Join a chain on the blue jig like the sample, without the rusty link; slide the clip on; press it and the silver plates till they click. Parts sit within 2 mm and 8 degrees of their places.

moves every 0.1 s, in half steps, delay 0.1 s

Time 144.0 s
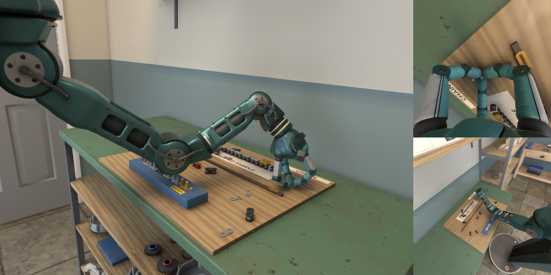C517 R564589426521598498413520546008t500488636i510506636m490506636e480563414

Rm495503500
hold
hold
hold
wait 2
R500494500e500492500
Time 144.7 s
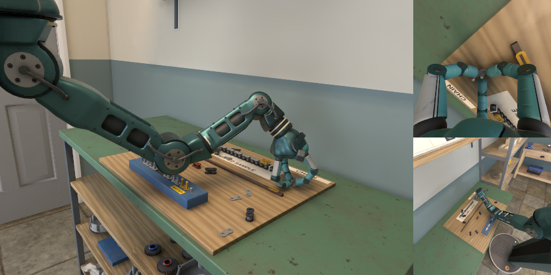C517 R564588426521598498413520546018t500483636i515509636m485509636e480563414

R500482500e500480500
R500468500e500466500
R500456500e502456501
R500446500e504452501
R500448500e504454501
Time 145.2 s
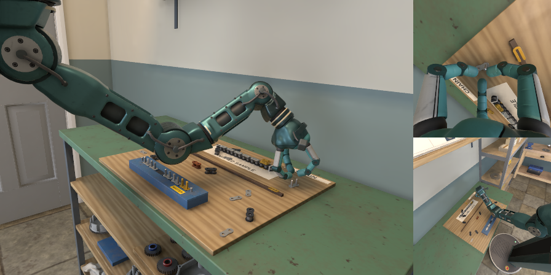C517 R564580426521598498413520546018t500483636i515509636m485509636e480556414

R500454500e502456501
R500456500e500456500
R500456500e500456500
R498458499e500458500
R498460499e500458500
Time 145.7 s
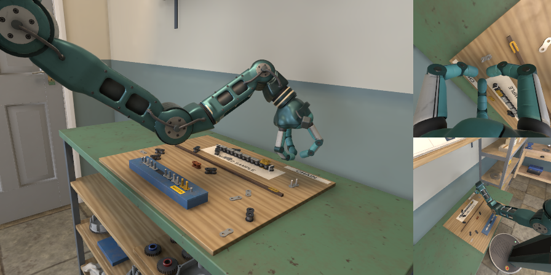C517 R564566426521598498413520546018t500483636i515509636m485509636e481541414

R500460500e500458500
R500466500e500460500
R500476500e497468500
hold
hold
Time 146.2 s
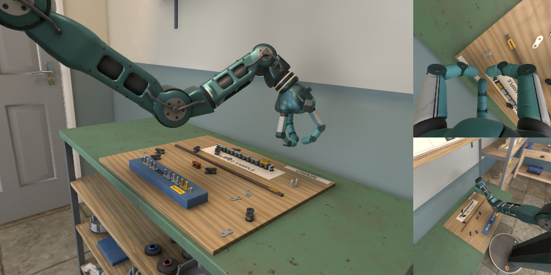C517 R564558426521598498413520546018t500483636i515509636m485509636e480533414

hold
hold
hold
R503500500498484509500t500496500i503502500m497502500
R507504500496468515500t500495500i504502500m496502500
R512512501497454520500
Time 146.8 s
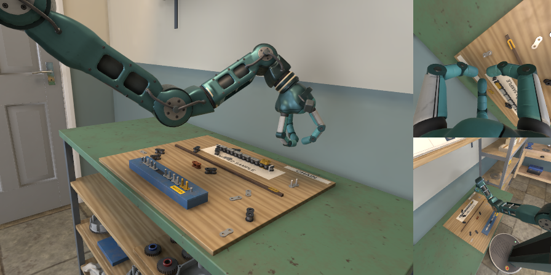C517 R564559426518598498411517541020t500482636i516509636m484509636e481532413

R510528503498448526500
R507558500500458520500
R504584501501474511500
R503584500502486504500
R500568500502494501500
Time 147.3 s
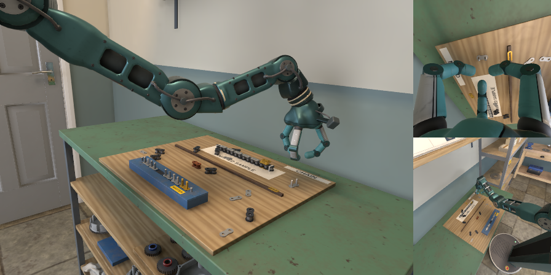C517 R566571426501600499400501505028t500478636i519511636m481511636e486527410

R500550500500498500500
R500530500
R500514500
hold
hold
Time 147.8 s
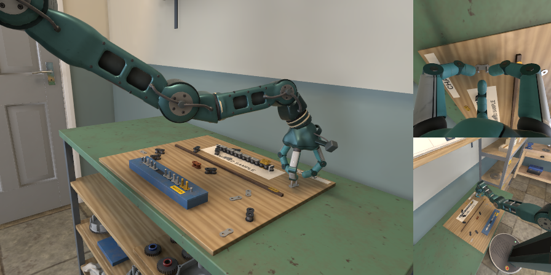C517 R566583426500600500400500502028t500478636i519511636m481511636e485529409

hold
R498514499500496500500
R497526500500492500500
R498530499
R500526500
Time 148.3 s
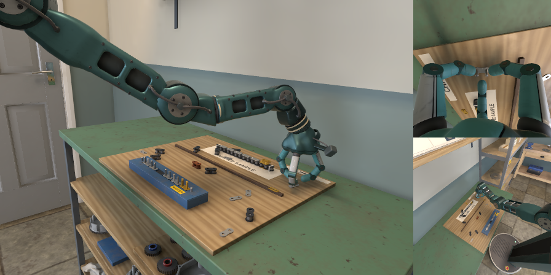C517 R566588426500600500400500498028t500478636i519511636m481511636e484530408

R500520500
R500512500
hold
R500502500
Rt500503500i498499500m502499500
Rt500505500i496498500m504498500
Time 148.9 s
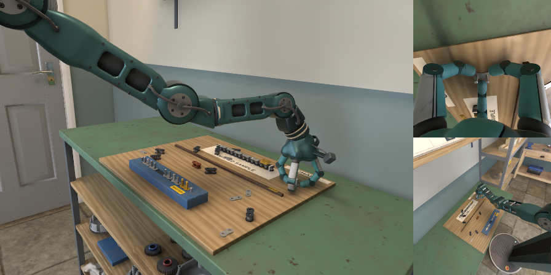C517 R566591426500600500400500498027t500478636i519511636m481511636e485530408

hold
Rt500504501i496498501m504498501
Rt500503501i496498501m504498501
Rt500499500i499500500m501499500
Rt500501498i497498497m504498497
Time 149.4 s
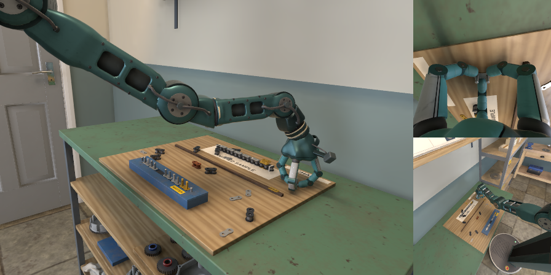C517 R566590426500600500400500498019t500483637i515509638m484509637e485529408

Rt500502497i496498496m504497496
Rt500502498
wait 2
R500500500
R500490500e498490499
R500478500e498478499
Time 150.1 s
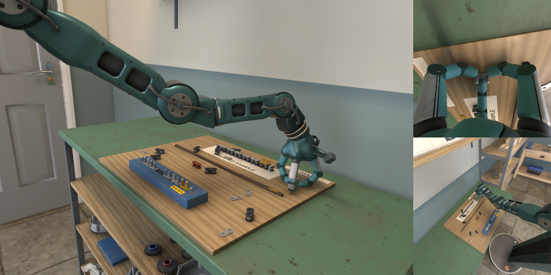C517 R566590426500600500400500498019t500483636i515509636m484509636e485529408

R500466500e500466500
R500456500e500460500
R500446500e500460500
R500452500e500462500
R500460500e500462500
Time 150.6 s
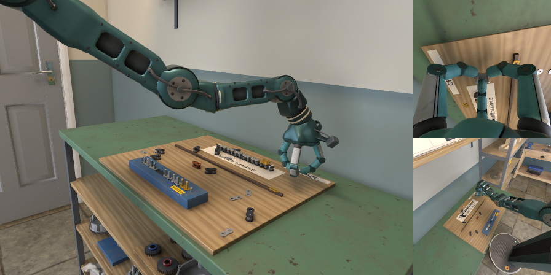C517 R566579426500600500400500498019t500483636i515509636m484509636e484521408

R500462500e500462500
R500462500e500462500
R500464500e500462500
R500462500e500462500
R500462500e500462500
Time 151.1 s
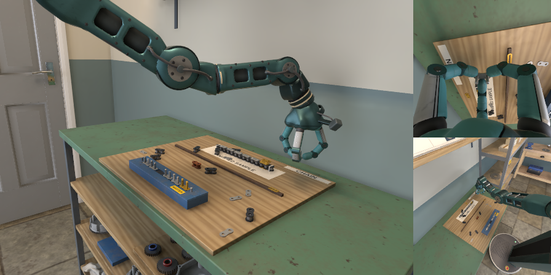C517 R566569426500600500400500498019t500483636i515509636m484509636e484510408

R500464500e500462500
R500464500e500462500
R500462500e500462500
R500462500e500462500
R500462500e500462500
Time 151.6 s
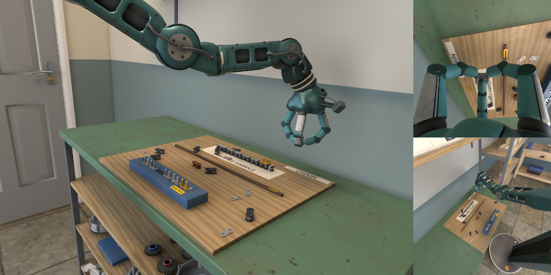C517 R566558426500600500400500498019t500483636i515509636m484509636e485500408

R500464500e500462500
R500464500e498462499
R500462500e498462499
R499468502e500462500
R499478502e500466500
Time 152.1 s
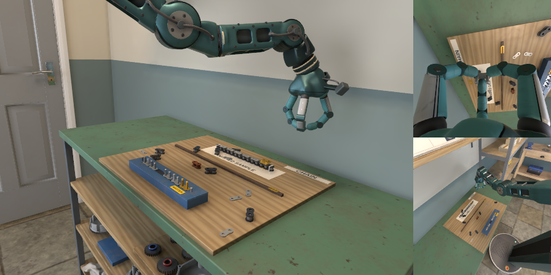C517 R566547426500600500400500498019t500483636i515509636m484509636e485487408

R500490500e500480500
hold
hold
R500498500
hold
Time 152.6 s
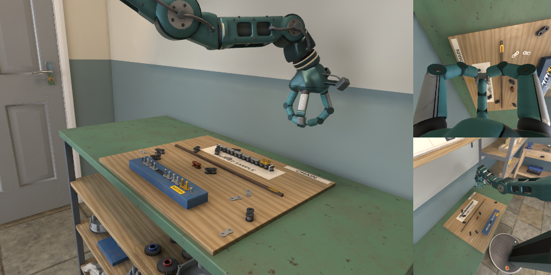C517 R566546426500600500400500498019t500483636i515509636m484509636e485485408

hold
R496502499502514494500
R493506500505534486500
R487512500508554483500
R485514503510568487500
R485514503510572490500
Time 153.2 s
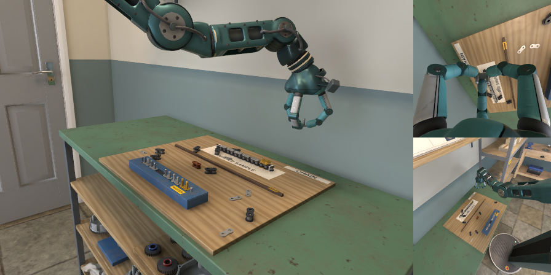C517 R564548426508600502403507522019t500483636i515509636m484509636e479491409

R486514502510572493500
R484516501512574494500
R484516501515574494500
R482516501516572495500t500501499i496499498
R480516503516572495500
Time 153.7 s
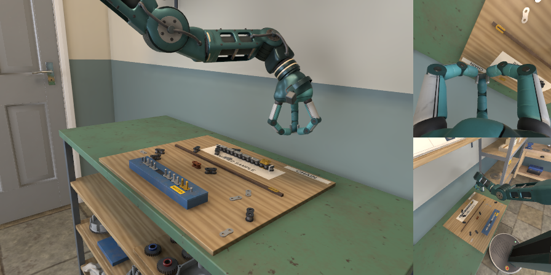C517 R560553426519598505446506584019t500483636i515509636m484509636e478490414

R480514503518572496500
R482514501520572497500i496499498
R480516500520572500500i496499498
R477514500520572503500i496499498
R474514501520572503500i496499498
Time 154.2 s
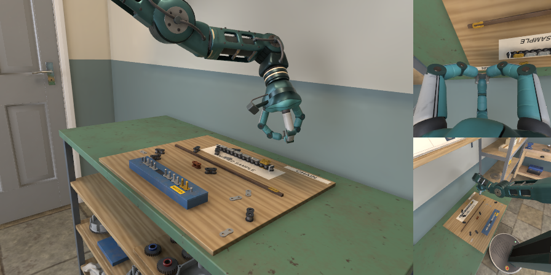C517 R555556427526596507505491599019t500482636i515509636m484509636e481486416

R474516501519572505500i496499498
R473516502521570506500i496499498
R472514501521572506500i496499498
R467514500521572506500i496499498m505497497
R466516502522570507500i496499498
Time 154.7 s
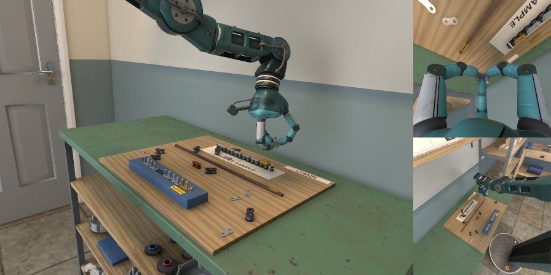C517 R548561427527596507567476570019t500482636i515509636m484509636e485482414

R463518499521570509500i496499498
R462516501520572507500i496499498
R456516502520572507500i496499498
R452516501520570507500i496499498
R446516501521570506500i496499498
